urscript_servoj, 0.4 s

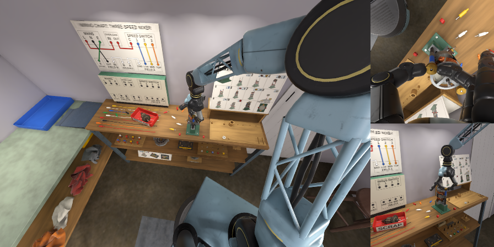R joints -33 24 19 109 -10 49 -5, 464 459 187, -1 0 -100, 46 89 -1, 19, tips 0 -23 158, 30 106 172, 0 19 159, -30 105 172. Torso joints 530. Camera 14 242 806, 50 31 -81, 53 -85 0
servoj([-0.5815, 0.4263, 0.3403, 1.9012, -0.1814, 0.8474, -0.0790])
rq_move(223)
set_thumb([0.000, -0.023, 0.158])
set_index([0.030, 0.106, 0.172])
set_middle([0.000, 0.019, 0.159])
set_ring([-0.030, 0.105, 0.172])
set_torso([0.530])

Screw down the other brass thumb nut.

servoj([-0.5865, 0.4281, 0.3363, 1.8983, -0.1867, 0.8527, -0.0648])
rq_move(227)
set_thumb([0.000, -0.022, 0.158])
set_index([0.030, 0.115, 0.165])
set_middle([0.000, 0.018, 0.159])
set_ring([-0.030, 0.115, 0.165])
